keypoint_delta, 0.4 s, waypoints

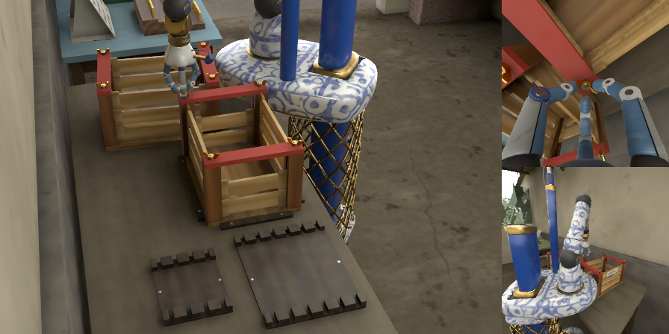R -195 945 1653, 0 100 0, -79 0 -62, 26, tips 0 -20 147, 20 10 147, -17 10 146. Base. Camera 1953, 0 59 80, 100 0 0

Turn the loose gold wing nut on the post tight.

R504500504506501475496501526t500499500i496501499m500500500 B500500500
